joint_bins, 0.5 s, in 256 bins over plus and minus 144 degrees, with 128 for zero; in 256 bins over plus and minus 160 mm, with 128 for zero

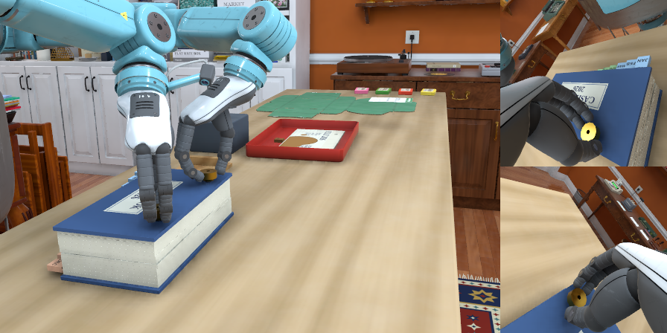R joints 114 4 -113 79 83 -100 138, 554 -87 90, 0 0 -100, 38 -92 0, 27, tips 15 26 124, 24 68 125, 7 68 125. L joints 98 12 -90 44 126 -92 -95, 558 73 91, 0 -1 -100, 61 80 0, 26, tips 15 -26 124, 24 -68 125, 6 -68 125. Torso joints 253. Base. Camera 835 -640 309, -27 92 -27, 96 28 -2

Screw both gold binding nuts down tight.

129 129 128 131 126 130 126 86 128 128 128 128 128 128 128 128 128 129 131 126 133 130 132 133 86 128 128 128 128 128 128 128 128 128 128 128 128 128
